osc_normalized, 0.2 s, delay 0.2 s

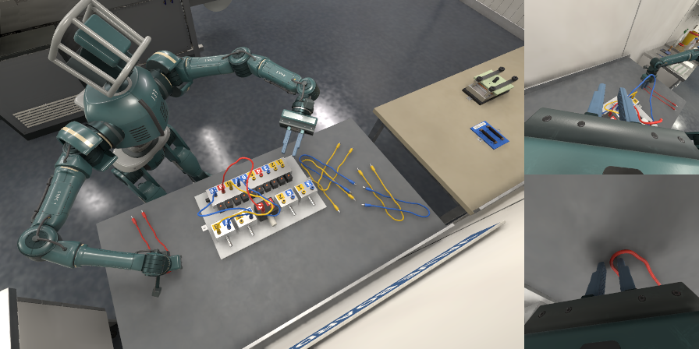R 428 -364 894, -11 13 -98, -76 -65 0, 22. L 655 83 1262, 18 -90 -40, -98 -19 0, 23. Base. Camera 814 -380 1955, -24 44 -87, 87 50 1

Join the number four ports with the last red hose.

[0.000, 0.000, 0.000, 0.000, 0.000, 0.000, 0.99, 0.000, 0.000, 0.000, 0.000, 0.000, 0.000, 0.38, 0.000, 0.000, 0.000]
